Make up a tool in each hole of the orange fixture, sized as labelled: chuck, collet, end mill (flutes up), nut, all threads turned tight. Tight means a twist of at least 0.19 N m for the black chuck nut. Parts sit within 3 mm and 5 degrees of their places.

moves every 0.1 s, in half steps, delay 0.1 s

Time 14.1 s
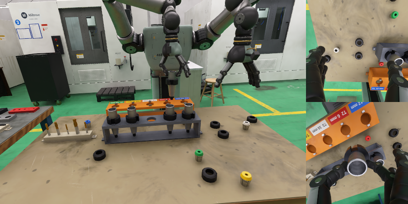C521 R524541454500600500595500470032t500474644i523581644m500524646r477578645e452445471 L582545412500600500400500499126t500576645i523426647m500426647r477426647e621454475

R566504576502478500500e562498498
R564512572502480500500e564502498
R550520557500482498500e556506494
R530528537500486498500e539512490
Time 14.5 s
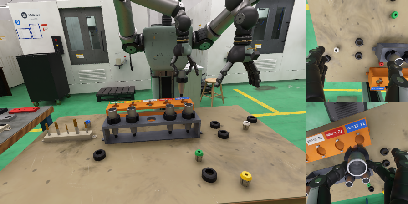C521 R538544470499600500599501486032t500474644i523578645m500524646r477578645e466444471 L582545412500600500400500499126t500576645i523426647m500426647r477426647e621454475

R512520519500490498500e521512492
R501506506e506508495
hold
hold
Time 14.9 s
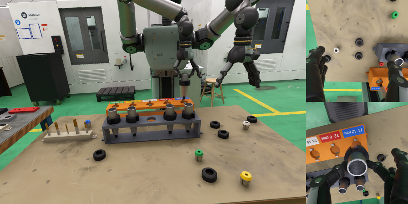C521 R541549473500600500600500492032t500474644i523578645m500524646r477578645e471446469 L582545412500600500400500499126t500576645i523426647m500426647r477426647e621454475

R498492504
R498504502
R496526500500502500500e511514489
R496544500e516524482
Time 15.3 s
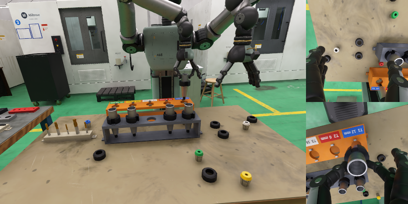C521 R541551473500600499600500492032t500474644i523578645m500524646r477578645e472447468 L582545412500600500400500499126t500576645i523426647m500426647r477426647e621454475

R496554500502502500500e518532478
R496556502e520534480
R496556502e520534480
R498550502e520532482
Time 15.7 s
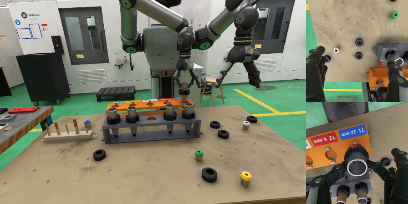C521 R541564472500600501600500490032t500474644i523578645m500524646r477578645e476453464 L582545412500600500400500499126t500576645i523426647m500426647r477426647e621454475

R498538502e515526486
R498522502e507518491
R496512502e506512495
R498506502e506508497
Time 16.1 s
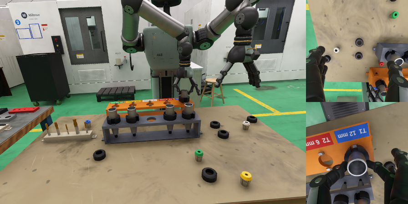C521 R541573472500600501600500491032t500474644i523578645m500524646r477578645e479459460 L582545412500600500400500499126t500576645i523426647m500426647r477426647e621454475

R498506502e506508497
R496504502e504506500
Re502504500
R498498504500502500500
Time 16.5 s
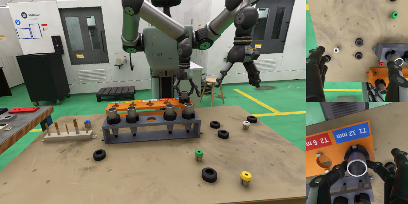C521 R541575472500600500600500491032t500474644i523578645m500524646r477578645e480461460 L582545412500600500400500499126t500576645i523426647m500426647r477426647e621454475

hold
hold
Li500498499r500498499
Li500491496r500491496
Li500483491r500483491
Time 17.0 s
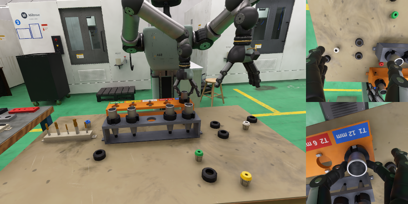C521 R541575472500600500599500490032t500474644i523578645m500524646r477578645e480461460 L582545412500600500400500499126t500576645i523425646m500426647r477425646e621454475

Li500481489r500481489
Li500481487r500481487
Li500486490r500486490
Li500492494r500492494
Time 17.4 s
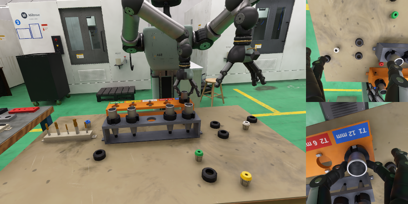C521 R541575472500600500599500490032t500474644i523578645m500524646r477578645e480461460 L582545412500600500400500499126t500576645i523403633m500426647r477403633e621454475

hold
hold
R498492502
hold
hold
